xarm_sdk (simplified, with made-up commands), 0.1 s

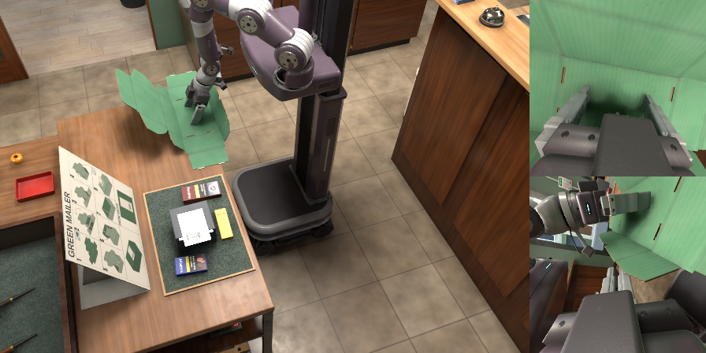R 246 -126 61, 9 95 -29, 43 -30 -85, 8. L 380 -5 19, 41 -1 -91, -2 -100 0, 94. Base. Camera 559 1323 1270, -21 -59 -78, -94 33 0
right.set_servo_cartesian([246.1, -126.0, 60.5, -108.5, -26.1, 2.8])
right.set_gripper_position(73)
left.set_servo_cartesian([380.3, -5.0, 19.5, -179.8, -24.2, -1.5])
left.set_gripper_position(850)
base.move(0.0, 0.0, 0.0)

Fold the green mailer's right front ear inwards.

right.set_servo_cartesian([241.1, -135.2, 59.9, -120.7, -35.0, 17.8])
right.set_gripper_position(98)
left.set_servo_cartesian([379.3, -3.3, 15.9, -179.0, -23.8, -2.0])
base.move(0.1, -0.1, 0.0)
